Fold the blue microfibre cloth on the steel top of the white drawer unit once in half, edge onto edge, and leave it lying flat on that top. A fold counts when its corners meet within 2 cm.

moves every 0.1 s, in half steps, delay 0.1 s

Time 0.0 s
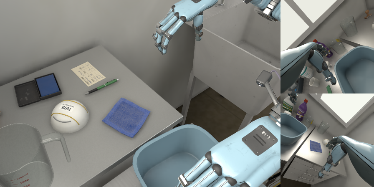C545 R533602411500600500412500453108t516523626i525655627m507655627r489656622l472656603e620597461 L535605302500600500588500547108t516477626i525345627m507345627r489344622l472344603e606621301

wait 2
Rr500488503l500497502
Rr499453501l502470515
Ri501500500r500421478l507429508
Rr501424450l509413473 L502500499
Rr501456452l505440449
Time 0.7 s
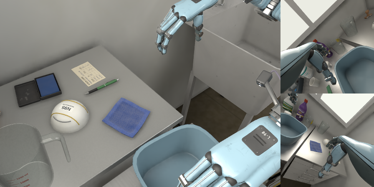C545 R533602411500600500412500453108t516523626i525655627m507655627r488607622l475622618e620597461 L535605301500600500588500547108t516477626i525345627m507345627r489344622l472344603e606621301

R502498499r501487476l502476457
Rr501498492l501496481
Rt500500499l502500496
Rl502500497
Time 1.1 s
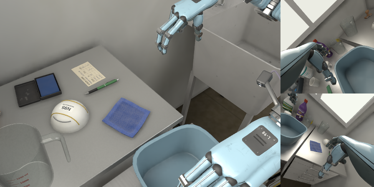C545 R533602411500600500412500453108t516523627i526655627m507655627r490564576l479561569e620597461 L535605301500600500588500547108t516477626i525345627m507345627r489344622l472344603e606621301

Rt500501500i500499500m500499500r500500497l501500495
R496502495500498500500t500505500i500495500m500495500
R489508487500496500500i500494500m500494500l501500497
R479512478500494500500t500505500i500495500
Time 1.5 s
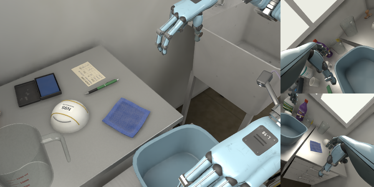C545 R532603410500600500412500452108t516527627i526652627m507652627r490563572l479560564e619597461 L535605302500600500588500547108t516477626i525345627m507345627r489344622l472344603e606621301

R469518469500490500500t500503502i500495500m500495500
R459524460500486500500t500503501i500495500m500495500
R452528454501484502500t500506500i500495500m500495500
R449528451501484502500i500495500m500495500
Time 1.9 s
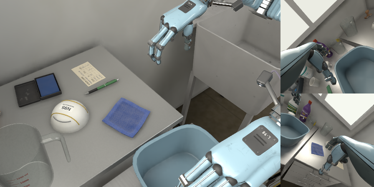C545 R525607403501600500417501445098t516531628i526645627m506646627r490563571l479560563e613595460 L535605302500600500588500547108t516477626i525345627m507345627r489344622l472344603e606621301

R449528451499484503500t500505499i500495500m500495500
R449530451498484501500t500507500i500495500m500495500
R447530452498484501500t500508499i500495500m500495500
R446530450499482503500t500509499i500495500m500495500
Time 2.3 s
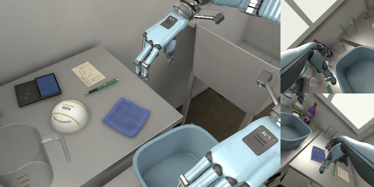C545 R513614392501600500424501435085t516538628i526639627m506640627r490563571l479560563e601591457 L535605302500600500588500547108t516477626i525345627m507345627r489344622l472344603e606621301

R448530449499482503500i500495500m500495500
R449528451499484503500t500505500i500495500m500495500
R447528452499484503500t500505500i500495500m500495500
R447532452499482503500t500505500i500495500m500495500
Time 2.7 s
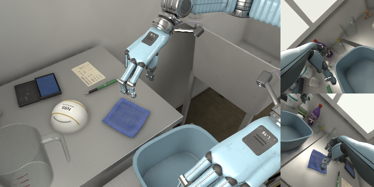C545 R502621382501600500433501425070t516546628i526633627m506633627r490563571l479560563e588589451 L535605301500600500588500547108t516477626i525345627m507345627r489344622l472344603e606621301

R449534451499482503500t500505500i500495500m501495500
R454536453501484502500t500505500i500495500m501495500
R460536458501486502500t500505500i500495500m500495500
R467540465499490503500t500505500i500495500m500495500
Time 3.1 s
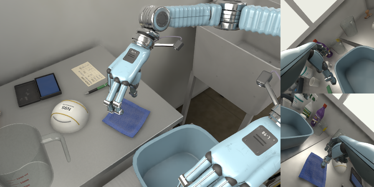C545 R491628372501600501444501417058t517552628i526627627m507627627r490563571l479560563e575595440 L535605301500600500588500547108t516477626i525345627m507345627r489344622l472344603e606621301

R473542474499492503500t500505499i500495500m500495500
R481534479500492500500t500504499i500495500m500495500
R488522485500494500500t500504499i500496500m500495500
R495512491t500504500i500496500m500496500r500500499l501500498
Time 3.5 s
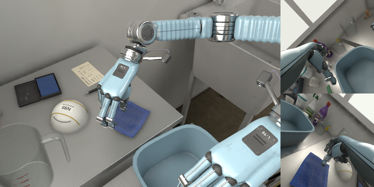C545 R486636367501600500449500414045t517560627i526620627m507621627r490563571l479560563e569601431 L535605301500600500588500547108t516477626i525345627m507345627r489344622l472344603e606621301

R499504496t499500500i500499500m500499500r500499500l501500499
Rm500499500r500500501l501500500
Rr500500501
R502500499t500501500i500499500m500499500
R500508500t500505499i500495500m500495500
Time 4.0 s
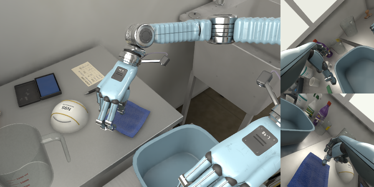C545 R485638366500600500450500414041t516561627i526618627m507618627r490563572l479560563e568602429 L535605301500600500588500547108t516477626i525345627m507345627r489344622l472344603e606621301

R500520500
R500530500t500504499i500495500m500495500
R501536502t500504500i500495500m500495500
R501536502t500505500i500497500r500500499l501500498
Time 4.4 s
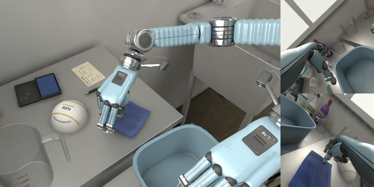C545 R485643366500600500450500414030t516566626i526613627m507613627r491563572l479560563e569604429 L535605301500600500588500547108t516477626i525345627m507345627r489344622l472344603e606621301

R500532500t500501500i500499500m500499500r499500500l501500500
R500518500i500499500m500499500r500500501
R500506500t500499500r500500501
hold
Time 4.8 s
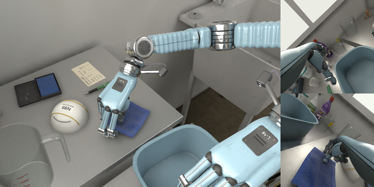C545 R485648366500600500450500414026t516568626i526610627m507610627r490563572l479560563e569607428 L535605301500600500588500547108t516477626i525345627m507345627r489344622l472344603e606621301

hold
Rt500499500
R502506499
R503508501i500499500m500499500
R503508501t500502501i500497500m500498500
Rt500503502i500499500m500499500r500500499l501500499
Rt500506500i500497499m500497499r500500497l501500497
Rt500501500i500499500m500499500r499500500l501500500
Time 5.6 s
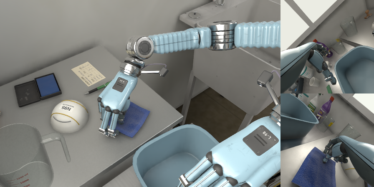C545 R485648367500600500449500414022t516570627i526608627m507608627r491563572l479560563e569607428 L535605301500600500588500547108t516477626i525345627m507345627r489344622l472344603e606621301

Rt500501500m500499500r499500500l501500500
R500510500t500502500i500498500m500498500r500500497l501501498
Rt501506499i499495499m500496499l501500496
R502510499t501510496i499491499m500491499r500500496 L498500501
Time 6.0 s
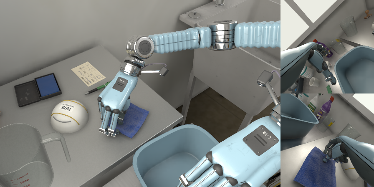C545 R485648367500600500449500414018t516573628i526607627m507607627r490563570l479560562e569607428 L535605302500600500588500547108t516477626i525345627m507345627r489344622l472344603e606621301

Rt501510495i499491499m500491499r500500496l501500497
R502508499r500500496l501500497
Rt500505498i500495499m499496499r500500496l501500497
Rr499500496l500500497
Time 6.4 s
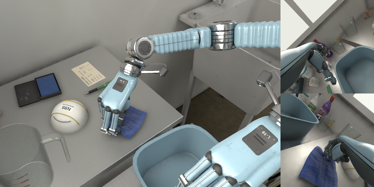C545 R485648367500600500450500414002t517581624i525599626m507599626r491562565l479561557e569607428 L535605302500600500588500547108t516477626i525345627m507345627r489344622l472344603e606621301

Rt501506498m500496499r499500496l500500497
R500506500t501506498m500496499l500500497 L499500498
Rr500501497l501501497
Ri499496499
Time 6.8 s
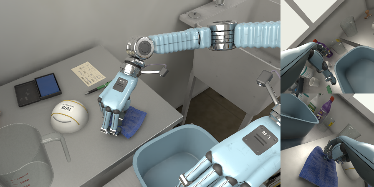C545 R485648367500600500450500414000t516581624i525598626m507598626r490562561l479561553e569607428 L535605302500600500588500547108t516477626i525345627m507345627r489344622l472344603e606621301

Rt501506498r500502498l500501498 L500500500
Rr499502499l500501499
Rr499502499
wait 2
R502502499496500501500
R503492503491500505500
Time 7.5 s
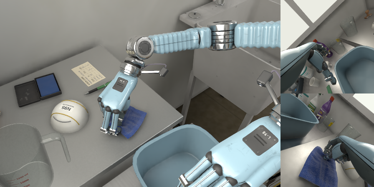C545 R485648367500600500450500414000t516582625i525599626m507598626r490564558l478563551e569607428 L535605301500600500588500547108t516477626i525345627m507345627r489344622l472344603e606621301

R505482507484500508500
R508474510477498513500
R510472513472498515500
R510472515470500516500
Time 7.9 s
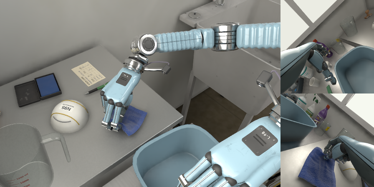C545 R486644368492599486451484414000t516582625i525599626m507599626r490564558l478563551e574610431 L535605301500600500588500547108t516477626i525345627m507345627r489344622l472344603e606621301

R511472517470500518500
R512474519470500518500
R512478519470500516500
R512482519470500516500
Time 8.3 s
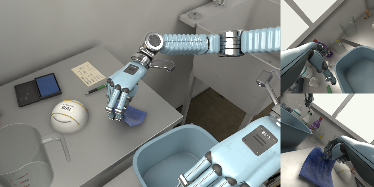C545 R487638371479591465454459421000t516582625i525599627m507599627r490564558l478563551e582618433 L535605302500600500588500547108t516477626i525345627m507345627r489344622l472344603e606621301

R512492521475500514500
R514506520482500509500
R513516516494500502500
R507524512509500495500
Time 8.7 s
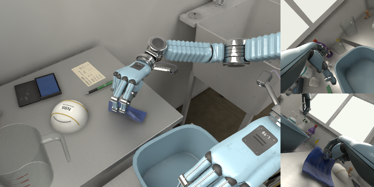C545 R490637375472583451458444429000t516582625i525599627m507599627r490564558l478563551e587627430 L535605301500600500588500547108t516477626i525345627m507345627r489344622l472344603e606621301

R505524507514500492500
R504520505514500492500
R503510503509500495500
hold
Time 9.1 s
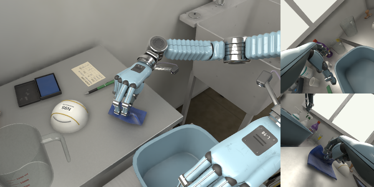C545 R491642377476588459456452424000t516582625i525599627m507599627r490564558l478563551e588625432 L535605301500600500588500547108t516477626i525345627m507345627r489344622l472344603e606621301

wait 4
R501498497
hold
hold
hold
